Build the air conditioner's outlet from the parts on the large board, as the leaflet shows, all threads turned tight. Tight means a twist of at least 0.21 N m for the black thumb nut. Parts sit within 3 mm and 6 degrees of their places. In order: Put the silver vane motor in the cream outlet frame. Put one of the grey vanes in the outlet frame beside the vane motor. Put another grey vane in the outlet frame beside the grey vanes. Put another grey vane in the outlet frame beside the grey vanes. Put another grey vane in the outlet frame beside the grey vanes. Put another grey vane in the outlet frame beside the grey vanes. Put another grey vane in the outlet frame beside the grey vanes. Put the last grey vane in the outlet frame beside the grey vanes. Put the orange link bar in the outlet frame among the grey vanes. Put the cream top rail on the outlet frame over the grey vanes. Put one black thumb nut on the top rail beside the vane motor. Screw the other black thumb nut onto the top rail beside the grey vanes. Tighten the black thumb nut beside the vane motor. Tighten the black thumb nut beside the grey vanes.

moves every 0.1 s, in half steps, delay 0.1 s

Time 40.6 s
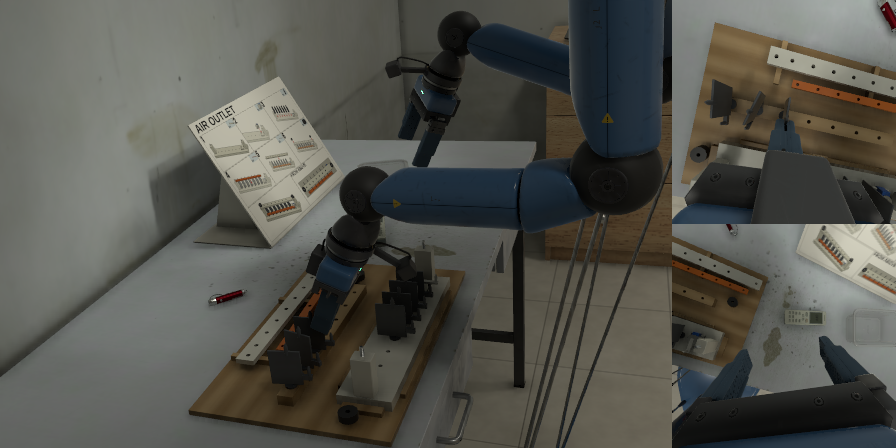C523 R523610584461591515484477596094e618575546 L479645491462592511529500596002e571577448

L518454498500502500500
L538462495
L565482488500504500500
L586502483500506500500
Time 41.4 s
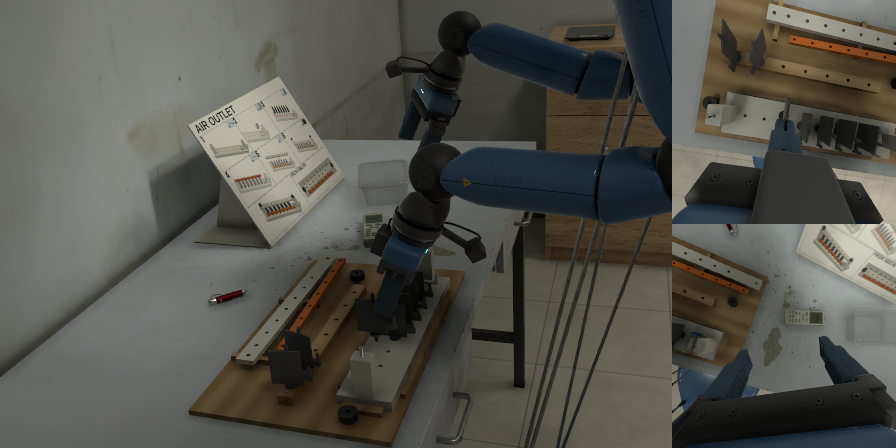C523 R523610583461591515484477596094e618575546 L504638487463592513534500594002e589572434

L510518500
hold
hold
hold
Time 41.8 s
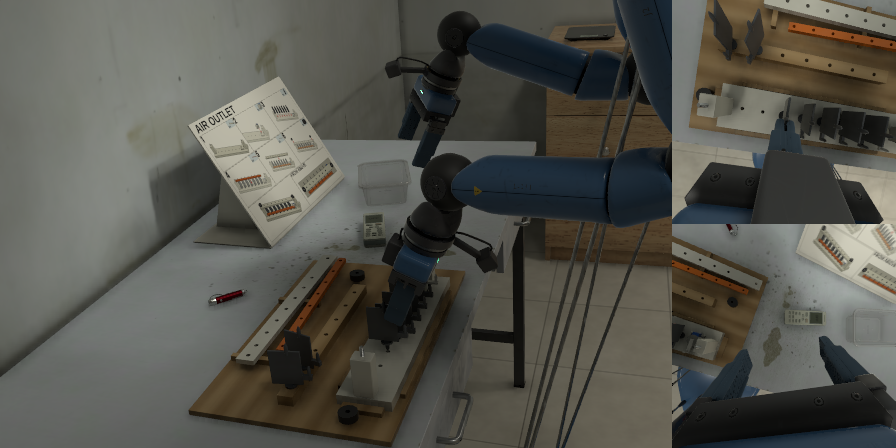C523 R523610584461591515484477596094e618575546 L506641486464592514534500594002e591571432

L500506498
L500516498
L500518500
L500516500
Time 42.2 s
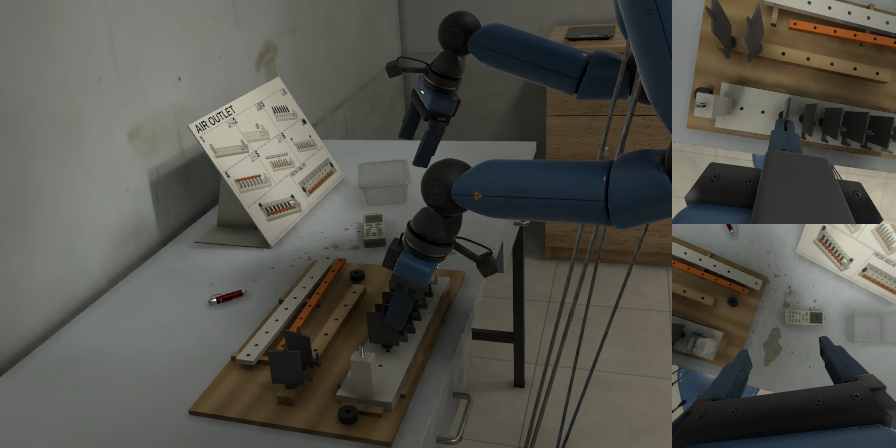C523 R523610584461591515484477596094e618575546 L506643486463592514534500594002e590571432

L500510500
hold
hold
hold
L502500500500500500515
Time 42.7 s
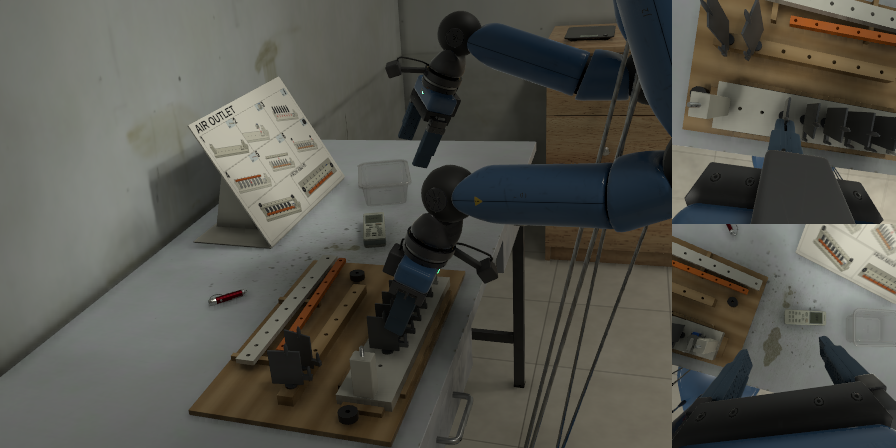C523 R523610584461591515484477596094e618575546 L506645486463592514534500594002e590571432

hold
L500500500
hold
hold
